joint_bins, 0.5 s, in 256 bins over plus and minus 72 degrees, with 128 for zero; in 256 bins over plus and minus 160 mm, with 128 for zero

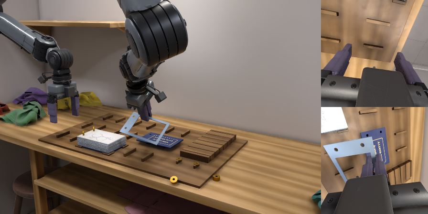R joints 10 43 -74 116 -3 -50 -34, 283 -52 130, 38 37 -85, 77 38 51, 8. L joints -42 42 -33 123 -9 -67 -3, 83 208 91, 0 0 -100, -89 -46 0, 94. Torso joints 699. Base. Camera -213 -990 452, 49 83 -27, 86 -51 0

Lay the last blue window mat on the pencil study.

114 77 153 103 72 78 148 0 126 130 129 129 127 130 129 255 127 128 128 128
